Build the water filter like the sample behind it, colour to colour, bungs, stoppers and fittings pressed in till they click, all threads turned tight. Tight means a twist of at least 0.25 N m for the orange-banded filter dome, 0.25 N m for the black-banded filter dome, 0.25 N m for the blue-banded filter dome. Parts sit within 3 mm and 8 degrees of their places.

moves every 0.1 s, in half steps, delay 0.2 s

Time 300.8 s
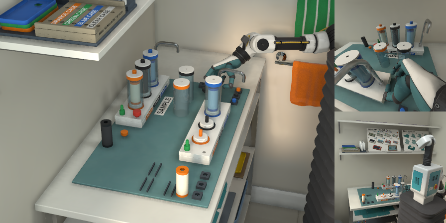C531 R548749699483572433404504528018t517524606i517570608m506543574r490540566l479539560e661709722

R500450491512480499500i500495500
R501432487514472498500i501495500
R502416486518466499500i501495500
R503412484520462500500t500497500i501495500
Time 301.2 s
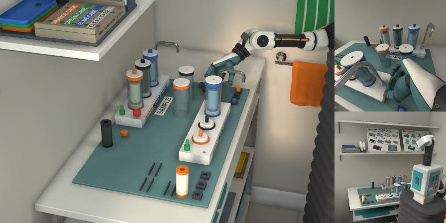C531 R549745699488575435403504522011t517529606i517566608m506543574r490540566l479539560e659707724

R504414482522460501500t500496500i500495500
R503422479523456502500i500495500
R504438477525452503500i500495500
R504454477526448505500i501495500
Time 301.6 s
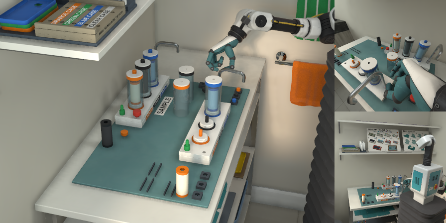C531 R550727696505584447400503494010t517526606i518559608m506543574r490540566l479539560e649701731

R507466475526444510500i501495500
R507476475527444514500i500499499
R510482474526444516500t501509497i501493495m500500499r500500499l500500499
R511486474525444518500t500504500i500497499m500500501r500500501l501500500
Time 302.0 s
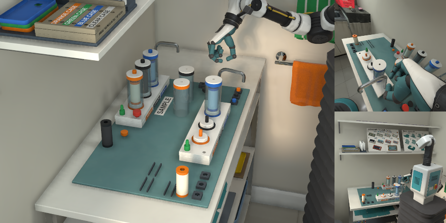C531 R551719693516592464407502464008t517526606i519554608m506543574r490540566l479539560e641701728

R511490474522444519500t500504501i500498501m500500501r500500501
R512496477521444522500t500503501m500500501r500500501
R512504479516446523500t500504501
R511510481514452522500t500505500
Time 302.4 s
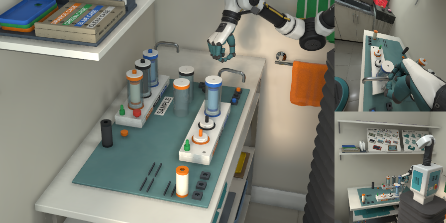C531 R553717689513599489430501428001t517531606i519551607m506543575r490540566l479539560e632705718

R509512484511464516500t500505500
R507510490506478511500t500505500
R505506494502490505500t500505500
Rt500505500
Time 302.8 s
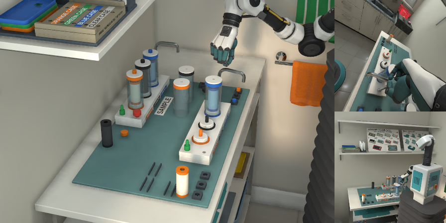C531 R554719686501600500454501411000t517536607i519551608m506543575r490540567l479539560e632707713

Rt500505500
R501498498t501506496i501494496m500500497r500500497l500500497
Rt501502498i501496498
R501500498m500500497r500500497
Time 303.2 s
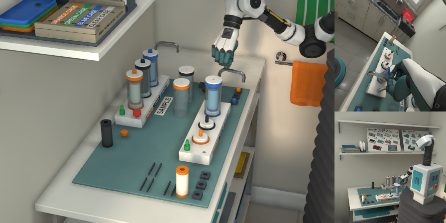C531 R554720686500600500457500410000t517541607i519552608m506543574r490540566l479539559e633707713

R499504497498498499500m500500497r500500497l500500498
R499508497i500498499m500500497
R499508497t500502499m500500497r500501498l500501498
R501508498
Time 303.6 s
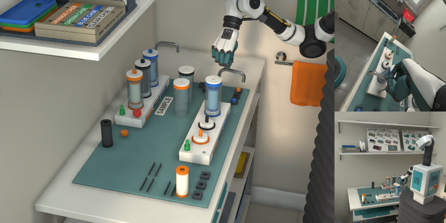C531 R554721686500600499457500409000t518540607i519551608m506543570r490540562l479539556e633707713

R501506498
R500506500502496501500t502513491i503488491
R498506505500488500500t504524481i505479481r499501499
R494506508501482498500t506530474i507474474m500501498r499501498l500501498
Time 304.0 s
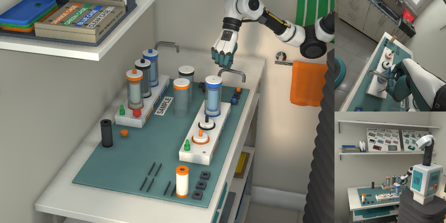C531 R554723686500600500458499409000t518540606i519551607m506543568r490541561l479540555e633708712

R492506512501478498500i507474475m500500497r500500497
R491506509501476498500m500500497r500501497l500501498
R491506509500478500500m500500497l500501498
R495508506500484500500r500501498
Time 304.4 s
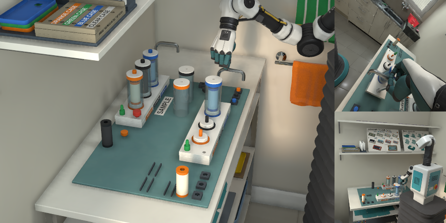C531 R553722687500600499471499404000t518542605i520551607m507544566r490541558l478541553e629706713

Rm500501498r500501498
hold
Rm500501499
hold
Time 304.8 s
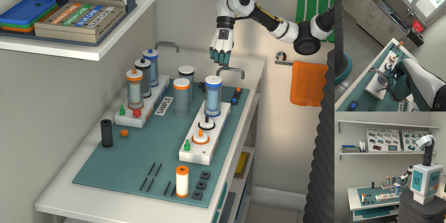C531 R553722688500600499478499402000t518542605i519551607m507545563r490543556l478542551e627705713

hold
R497510501503498499500
R497510501503494499500
R497514501
R497518501
R499522502
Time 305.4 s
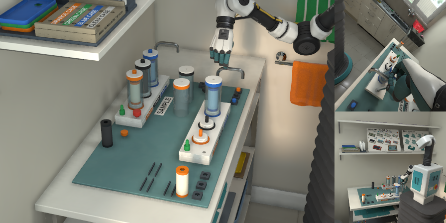C531 R552722688500600500481499402000t518542605i519551606m507545563r490543556l478542551e626704713

R498526499t506528475
R498530499
R496532498t506527476i507472476
R496500498501500498500i507472477
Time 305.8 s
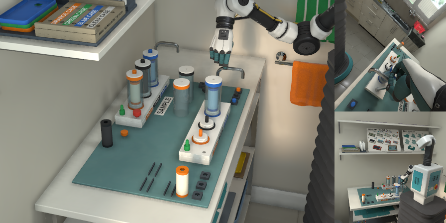C531 R552723689499600500481499402000t518543604i520552605m507545563r490543556l478542551e626705712

R497498497t506527478
Rt506527476
R502502496i507472475
hold
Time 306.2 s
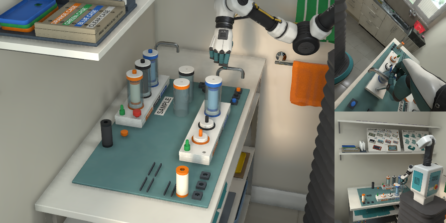C531 R552722689500600500481500402000t518543605i519553606m507545563r490543556l478542551e626704712

hold
Rt506526477i507473477
R500500500t503515489i503485489m500499503r500499502l501499502
R500498500t500492499i499507499m500499506r500499504l500499503
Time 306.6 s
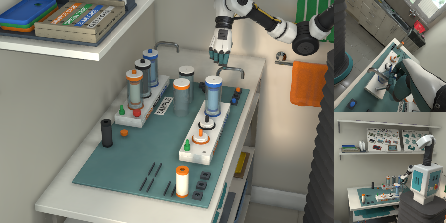C531 R552722689500600500481500402000t518543605i519553606m507545563r490543556l478542551e626705712

R500494500t499478502i497521501m500498509r500498509l501497506
R500484500500502500500t499478502i497522502m500499506l501498506
R500472504500506500500t499483502m500500502r500499505
R499466517500518500500t499492500m500501503r500500502l500500502
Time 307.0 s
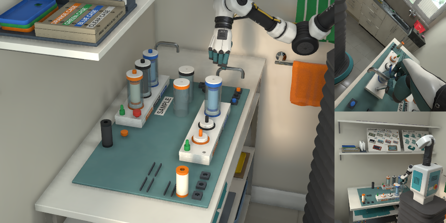C531 R552722689500600500481500402014t517527606i517569607m507543571r490541564l479539557e626704713

R498468534500534500500l500500501
R495484550500548500500l500500501
R494506558497554501500
R494534557499554502500
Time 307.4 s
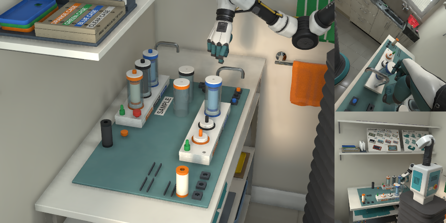C531 R551717695500600500461500408025t516519606i517574608m507544574r490541566l479539559e629701722

R496554553499550502500
R495568546499546502500
R495574546499544502500
R495576546500544500500
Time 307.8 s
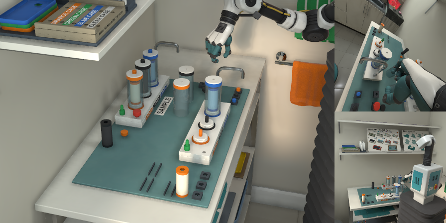C531 R549726707500600499431499427025t516519606i517574608m507544574r490541566l479539560e641699730

R495576546502544501500
R493578545502544501500
R494578543501542503500
R495574540501540503500
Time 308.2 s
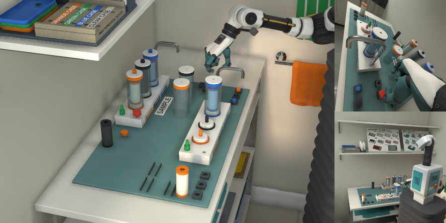C531 R548742716499600499413499451025t516519606i517574608m507544574r490541566l479539560e648703728

R498568534502536501500
R498550523502526501500
R498532514502516501500
R499514506
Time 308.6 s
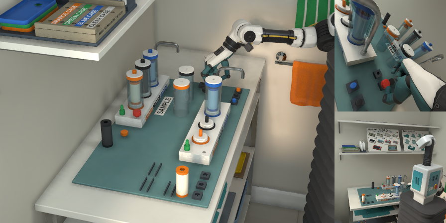C531 R547756723498600499404498473025t516519606i517574608m507544574r490541566l479539560e650707723

R500502500500502500500
hold
hold
hold
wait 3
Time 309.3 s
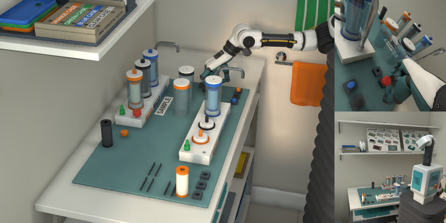C531 R547758724498600499403498477025t516519606i517574608m507544574r490541566l479539560e650708722

hold
R499506497
R499514497
R501520498
R501520498
R501512498
hold
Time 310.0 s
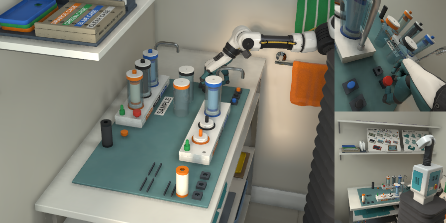C531 R547761724498600499403498476025t516519606i517574608m507544574r490541566l479539560e650709720

hold
Rt501506500i501494500
Rt501512500i501488500
Ri501488500
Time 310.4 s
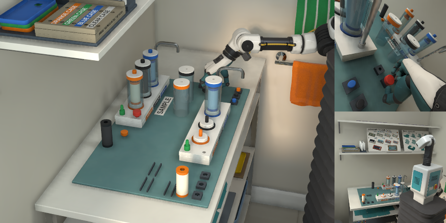C531 R547763724498600499403498477024t516520606i517573608m507544574r490541566l479539560e650709719

Rt501507500i500495500
Rt500498500i500499499
Rt500499498i501496497m500500499r500500499l500500498
Rt500502497i501493496m500500497r500500497
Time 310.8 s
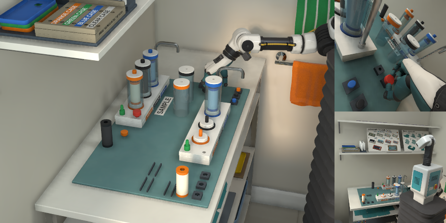C531 R547762724498600499403498476014t517527607i517566609m507544574r490541566l479539560e650709719

Rt500505497i501493497l501500497
Rt501508498i501492498m500500497r500500497
R501492498m500500497r500500497l501501497
R501488498m500500497
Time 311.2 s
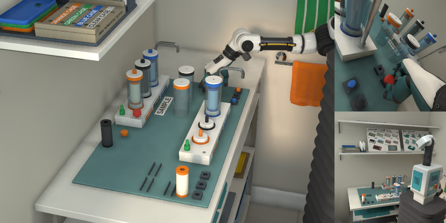C531 R547763724498600499403498477014t517526606i517565608m507544571r490541563l479539557e650709719

R500480500m500500497r500500497l500500498
R501474498i502491496m500500497r500500497l500500498
R501470498
R501464498t500507496m500500497r500501497l500501498
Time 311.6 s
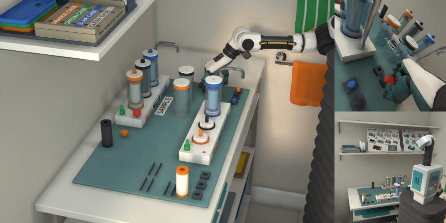C531 R547760725498600499403498477013t518526607i517565608m507544567r490541559l479540554e650708721

R501446498
R499424497
R499404497t500506497m500501498r499501499l500501499
R501396498
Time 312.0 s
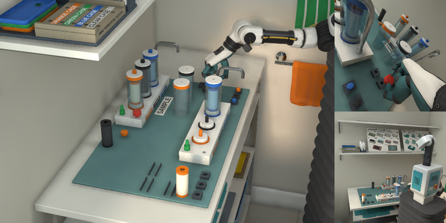C531 R547750725498600499403498477013t518526607i518565608m507544564r490541557l479541552e651705725

R502398496
R502408496
R500432496
R499456497
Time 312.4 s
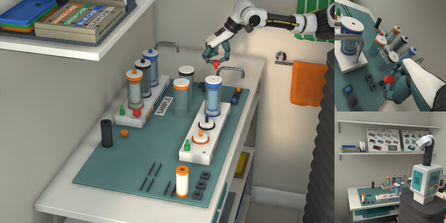C531 R547731724498600499403498477014t518526607i518565608m507545563r490542556l478542551e650697735

R499478497
hold
hold
R501498498
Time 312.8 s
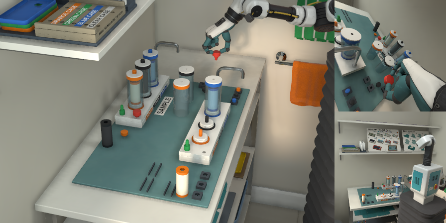C531 R547725724498600499403498477014t518526607i518565608m507545563r490542556l478542551e649694738

hold
B501501503
B506505513
B512511528
B518518543
B523523554
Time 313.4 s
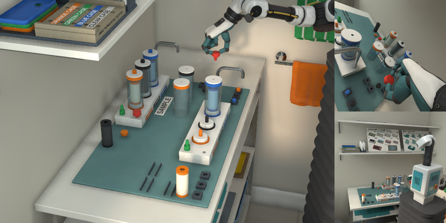C531 R544725721498600499403497474014t518526607i518565608m507545563r490542556l478542551e643694735

B527527563
B529530571
B529530573
B529530572
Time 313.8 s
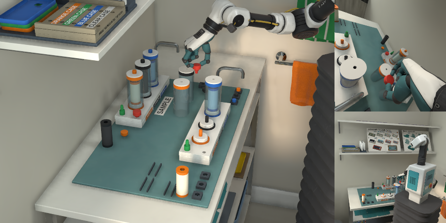C531 R521725686498600499409498458014t518526607i518565608m507545563r490542556l478542551e614694716

B528529569
B525526561
B521522553
B516516540
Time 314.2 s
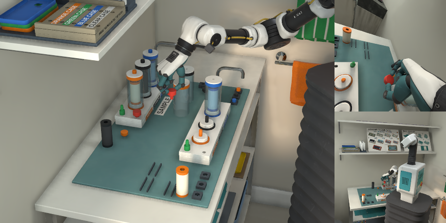C531 R501725640499600499420498440014t518526607i518565608m507545563r490542556l478542551e587694690

B511510526
B505505512
hold
hold
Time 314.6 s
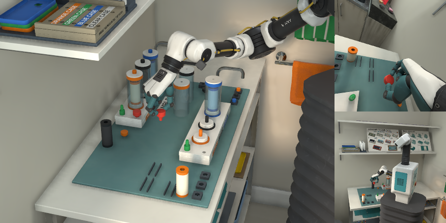C531 R496725614499600499427498431014t518526607i518565608m507545563r490542556l478542551e578693678

hold
hold
hold
hold
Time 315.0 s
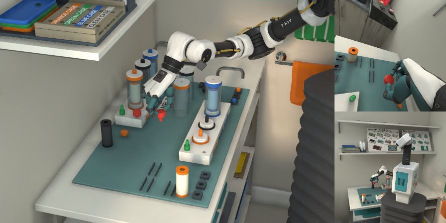C531 R496725616499600498427498431014t518526607i518565608m507545563r490542556l478542551e578694678

hold
hold
hold
R512502499500504500500
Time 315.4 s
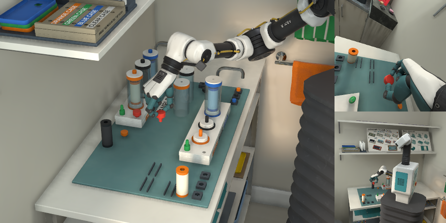C531 R496725615499600498427498431014t518526607i518565608m507545563r490542556l478542551e578694678

R523510497500508500500
R543526497500518500500
R561538496500526500500
R576548497498532499500
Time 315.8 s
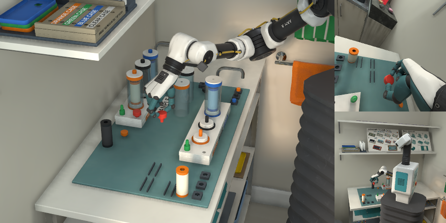C531 R499727615499600498425498434014t518526607i518565608m507545563r490542556l478542551e582695679

R585554496498536499500
R589558498500538500500
R587560497500536500500
R576558497500532500500
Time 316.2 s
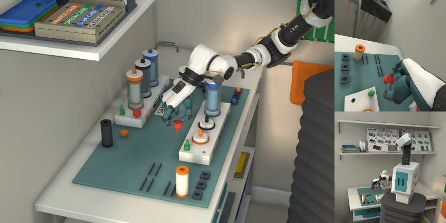C531 R514737615499600498412498453014t518526607i518565608m507545563r490542556l478542551e600706676

R564556498501528498500
R545542498501520498500
R529528500500512500500
R512512499502506501500
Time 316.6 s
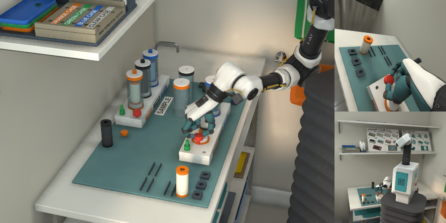C531 R528749615499600498404498473014t518526607i518565608m507545563r490542556l478542551e620715665

hold
hold
hold
hold
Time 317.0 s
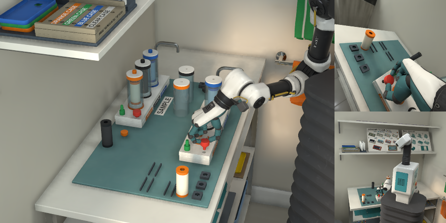C531 R531752615498600498403498477014t518526607i518565608m507545563r490542556l478542551e623716662

hold
hold
R500498496
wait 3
R499502497498500499500
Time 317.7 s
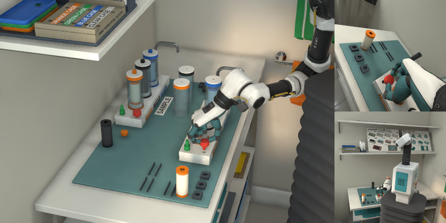C531 R531752615498600498403498477014t518526607i518565608m507545563r490542556l478542551e623716662

R497504497499500497500
R497506497499500497500
R500508496
R500510496
R502510496
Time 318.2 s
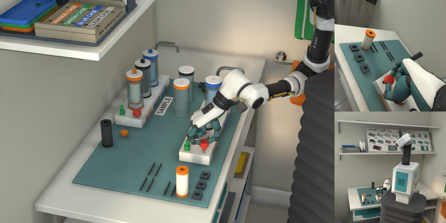C531 R530753615500600497403499477014t518526607i518565608m507545563r490542556l478542551e623716662

R499508497
R501508498
hold
R499508497
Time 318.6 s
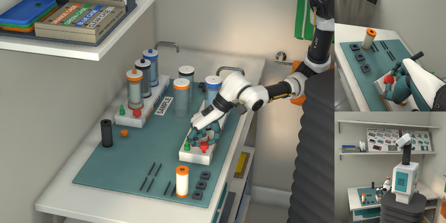C531 R530754614499600497403499477014t518526607i518565608m507545563r490542556l478542551e623716661

hold
hold
hold
R501500498t500515493i503483491m500500502r500501501l500500501
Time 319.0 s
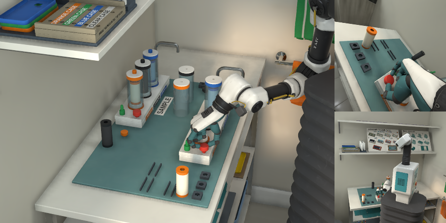C531 R530756614500600497403499477014t518526607i518565608m507545563r490542556l478542551e623716661

R501504498t502525486i505475483r500500501
R501508498t503532480i506470476m500500501
R501508498r500500499l501500499
R501510498t504533479i507468476m500500499r500501499
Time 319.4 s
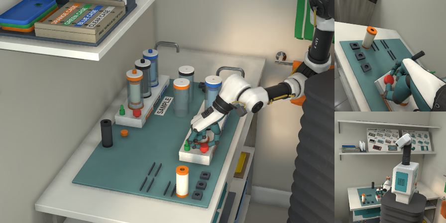C531 R531756614500600497403499477014t517526607i519565608m507545564r490542557l478542552e624716661

R501514498i507468475
R501518498m500500499r500501499
R500522500
R498524499
